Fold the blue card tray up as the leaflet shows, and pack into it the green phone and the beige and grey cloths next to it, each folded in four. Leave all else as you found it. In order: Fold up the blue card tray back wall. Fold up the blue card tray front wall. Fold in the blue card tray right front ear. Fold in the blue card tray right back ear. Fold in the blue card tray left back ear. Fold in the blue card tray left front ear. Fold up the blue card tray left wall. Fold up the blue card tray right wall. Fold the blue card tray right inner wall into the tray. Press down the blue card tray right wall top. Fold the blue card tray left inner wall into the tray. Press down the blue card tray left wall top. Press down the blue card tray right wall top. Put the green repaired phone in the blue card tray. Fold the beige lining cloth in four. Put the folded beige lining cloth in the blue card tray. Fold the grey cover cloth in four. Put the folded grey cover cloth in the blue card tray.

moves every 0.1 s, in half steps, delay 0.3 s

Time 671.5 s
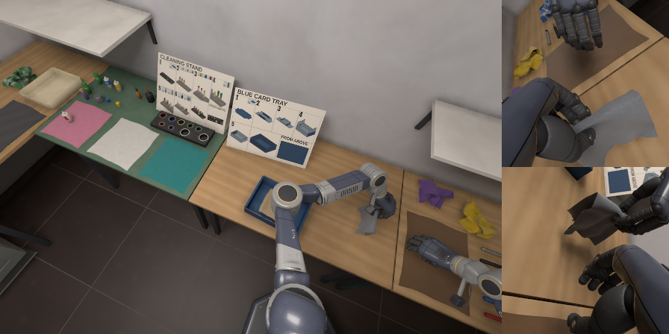C560 R664719286521596521431499572039t515520624i521574625m504574625r487575622l473576609e697678186 L630715323499600500408499539000t515456622i521441625m504441625r487444622l473443609e533666316

L488494498501502498500
L477486499501506498500
R496498499 L463478499500508500500
L452472498500510500500
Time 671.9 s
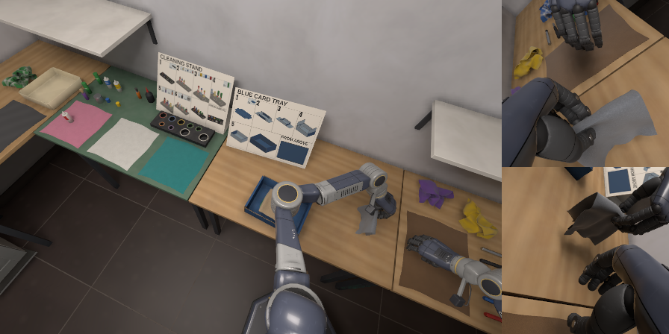C560 R664719286521596521431499572039t515520624i521574625m504574625r487575622l473576609e697678186 L630715323499600500408499539000t515456622i521441625m504441625r487444622l473443609e533666316

L442466499498514499500e460486501
L435466501498514499500
L430468502499514502500
L430472502499516502500
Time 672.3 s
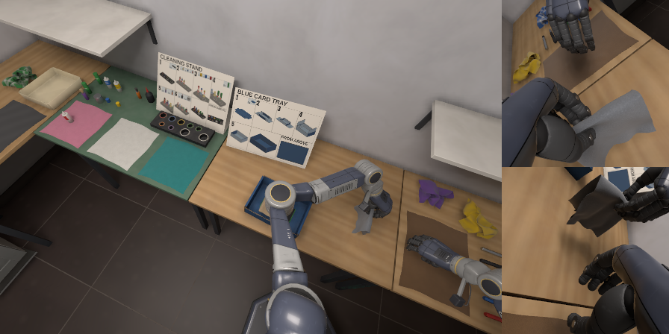C560 R663719286521596521431499572039t515520624i521574625m504574625r487575622l473576609e697679186 L621710323500600500411500546000t515456622i521441625m504441625r487444622l473443609e525664316

L430476502498514499500e454498492
L430480502498510499500e452494492
L429482506498508499500e450498487
L427484505499506498500e453504488
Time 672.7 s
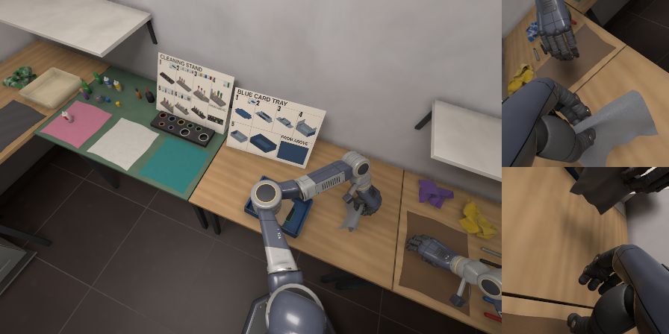C560 R663719286521596521430499572039t515520624i521574625m504574625r487575622l473576609e697679186 L608704323499600500416499554000t515456622i521441625m504441625r487444622l473443609e517663315

L427486505497506497500e449506482
L427488505e451506481
L429488508498504499500e456504480
L429494508497506497500e462508482
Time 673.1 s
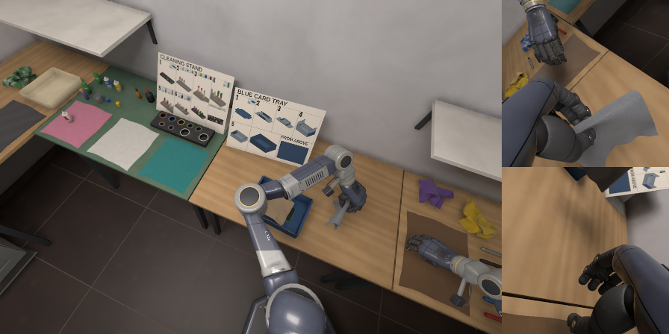C560 R663719286521596521431499572039t515520624i521574625m504574625r487575622l473576609e697679186 L593700325501600499420501560000t515456622i521441625m504441625r487444622l473443609e505663313

L429498514495506494500e460506480
L427504520493504494500
L428512524493504494500
L434524526492506493500
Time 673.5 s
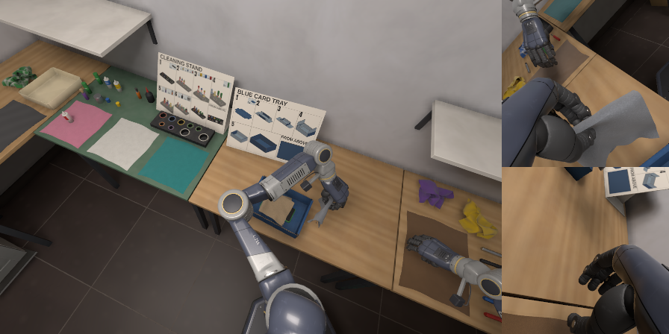C560 R663719286521596521431499572039t515520624i521574625m504574625r487575622l473576609e697679186 L575698327504600496423505563000t516456622i521441625m504441625r487444622l473443609e492665307

L452540521490504491500
L471552514488502486500e497538491
L481558509486500485500e499540489
L484556506488500486500e504540493
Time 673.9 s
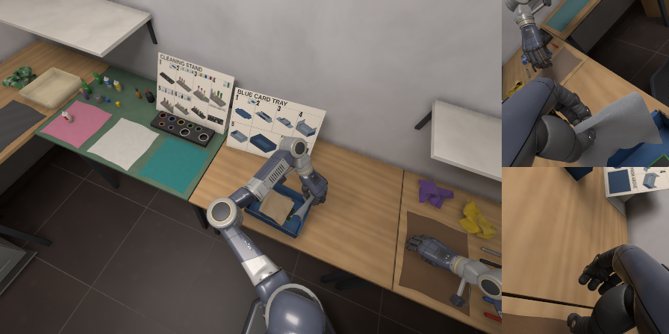C560 R663719286521596521431499572039t515520624i521574625m504574625r487575622l473576609e697679186 L562701331509599491425512565000t516456622i521441625m504441625r487444622l473443609e488669304

L489542503491500489500
L493528504494500492500
L498514501497500497500
L501502498498500499500i499510497
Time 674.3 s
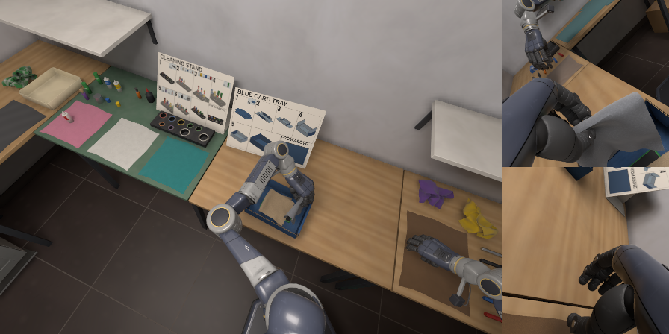C560 R663719286521596521431499572039t515520624i521574625m504574625r487575622l473576609e697679186 L557713334520596481428527564000t516456622i521441625m504441625r487444622l473443609e487678302

L501498498
Lr500501499
Lm500504498l500501500
hold
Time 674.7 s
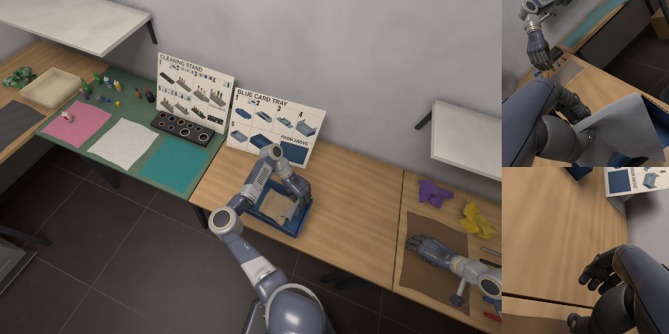C560 R663719286521596521431499572039t515520624i521574625m504574625r487575622l473576609e697679186 L556717334524595478429532562000t515456622i521441625m504441625r487444622l473443609e488681301

hold
hold
hold
hold
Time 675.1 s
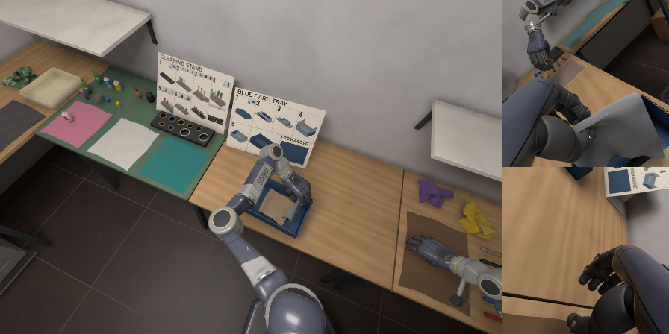C560 R663719286521596521431499572039t515520624i521574625m504574625r487575622l473576609e697679186 L556717334523595478429532562000t515456622i520441625m504441624r487445621l473444609e488681301

hold
hold
hold
hold
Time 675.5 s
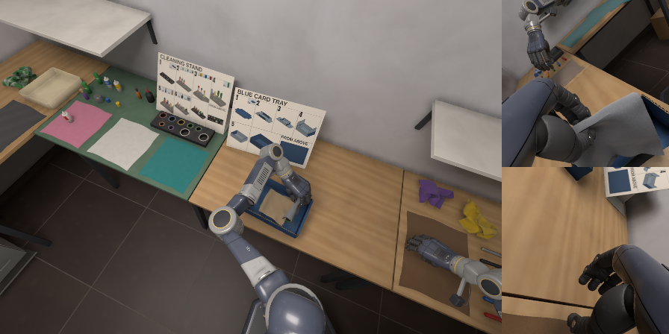C560 R663719286521596521431499572039t515520624i521574625m504574625r487575622l473576609e697679186 L556717334523595478429532562000t515456622i520441625m504441624r487445621l473444609e488681301

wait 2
L504500495501496498500
L507502492501492498500
L507506492499486498500
L502510492499484498500
L495516496498484499500
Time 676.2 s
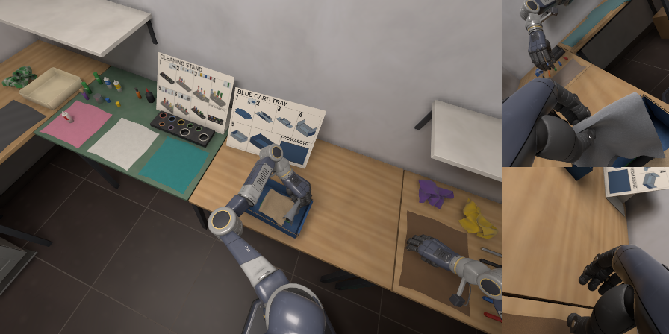C560 R663719286521596521431499572039t515520624i521574625m504574625r487575622l473576609e697679186 L557717334525595479427532560000t515456622i520441625m504441624r487445621l473444609e487682300

L484518504500486500500
L476514510502492501500
L471508512e496492501
L471506514501500502500
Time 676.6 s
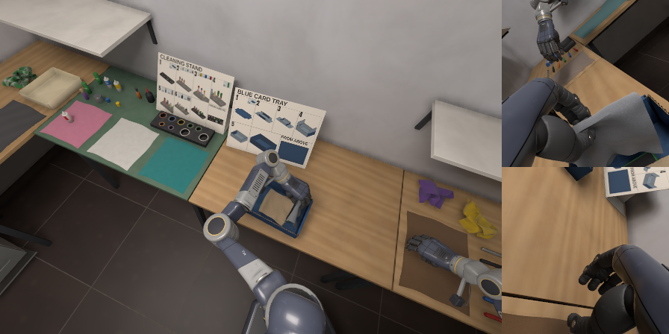C560 R663719286521596521431499572039t515520624i521574625m504574625r487575622l473576609e697679186 L556721334528594481421534551000t515456622i520441625m504441624r487445621l473444609e484686296

L473508515501502502500
L473514513501502502500
L473516513503502503500
L475518513503504503500
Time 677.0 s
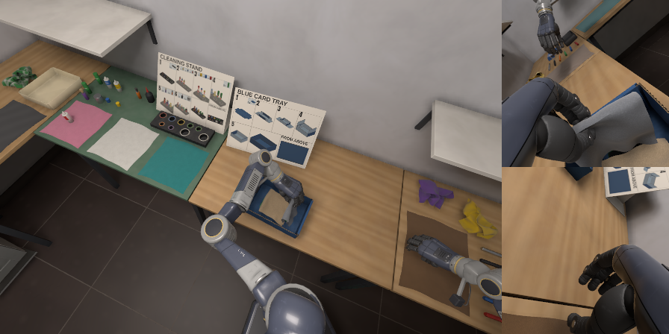C560 R663719286521596521431499572039t515520624i521574625m504574625r487575622l473576609e697679186 L551723337527595482420532551000t515456622i520441625m504441624r487445621l473444609e483685296

L475518513503504505500
L478520512503502505500
L478522510505502506500
L479522508504502507500
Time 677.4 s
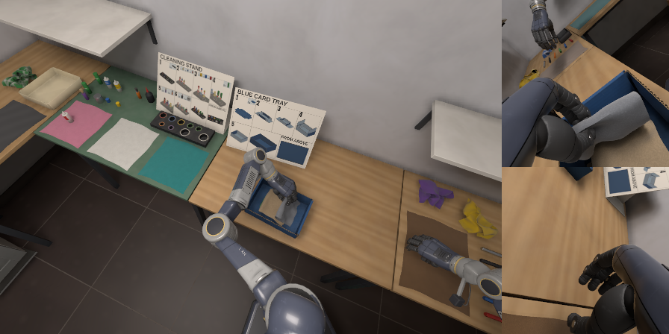C560 R663719286521596521431499572039t515520624i521574625m504574625r487575622l473576609e697679186 L544727341524596483421529553000t515456622i520441625m504441624r487445621l473444609e484685297

L479522508504502507500e504490507
L481522509505502506500
L481522509505504506500
L483520509504504507500
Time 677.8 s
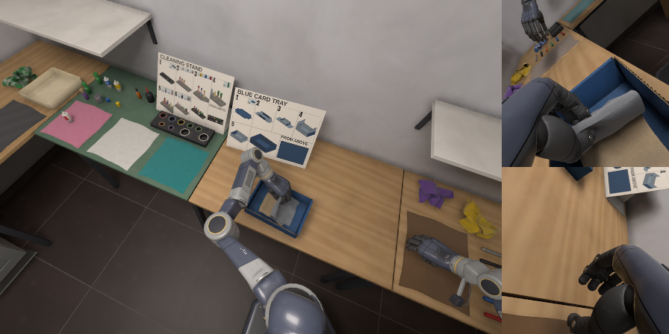C560 R663719286521596521431499572039t515520624i521574625m504574625r487575622l473576609e697679186 L540732343520597485420525555000t515456622i520441625m504441624r487445621l473444609e485685298

L485516508505502506500
L486510506505502504500
L489508503503502503500
hold
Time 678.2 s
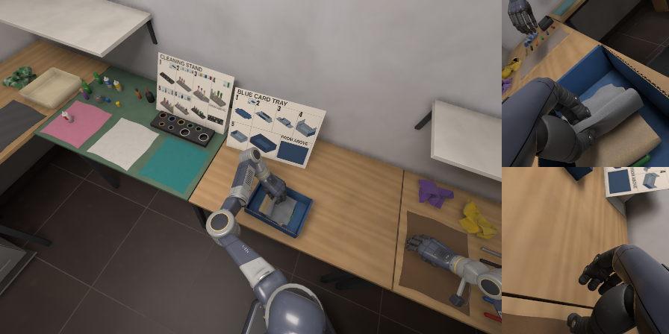C560 R663719286521596521431499572039t515520624i521574625m504574625r487575622l473576609e697679186 L535737346515598488420519558000t515456622i520441625m504441624r487445621l473444609e486684299

hold
hold
hold
hold
L501498498
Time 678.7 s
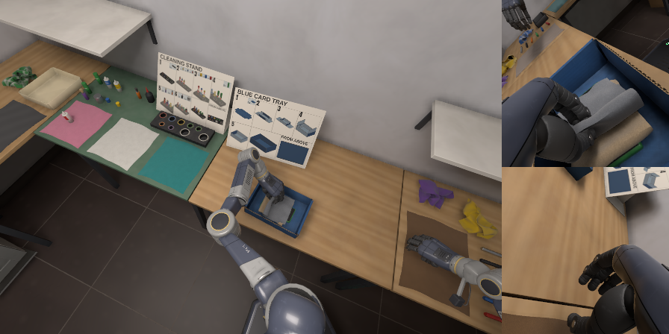C560 R663719286521596521431499572039t515520624i521574625m504574625r487575622l473576609e697679186 L534738346513599489421517558000t515456622i520441625m504441624r487445621l473444609e486684299

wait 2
L498500499495500494500
L496500501493500489500
L493502502491500487500
L493502502491500489500
L493500502t501493497i500507497m500503499l500499500
L493498502501500502500t500504501i500501500m500498501r500495500l500494500
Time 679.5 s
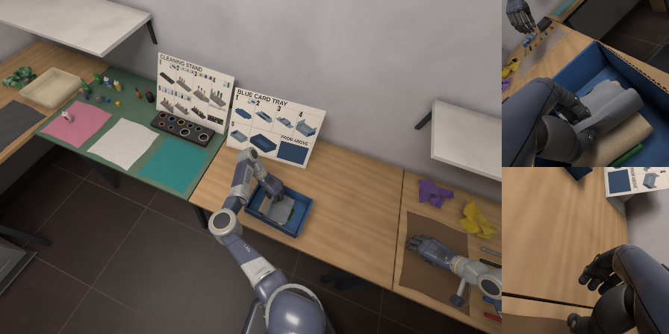C560 R663719286521596521431499572039t515520624i521574625m504574625r487575622l473576609e697679186 L534738347518597486422523558000t515456622i520441625m504441624r487445621l473444609e489685301

L494498500505500506500t500513502i501495500m500495501r501491500l500491500
L494498500507500506500t500513503r501493500l500493500
L493498502507500506500t500516502i500490501m500492501r500491500l500492500
L493498502506500508500t500506500i500496500m500497500r500497500l500496500
